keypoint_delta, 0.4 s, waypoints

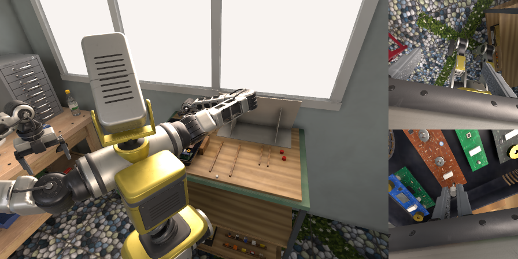R -51 695 938, 0 100 0, 59 0 81, 13. L -540 490 556, 0 100 0, 80 0 61, 110. Base. Camera 768, -3 56 83, 100 5 0

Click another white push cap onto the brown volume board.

R501504501506500511491500490 L500500500500500500500500500 B500500500
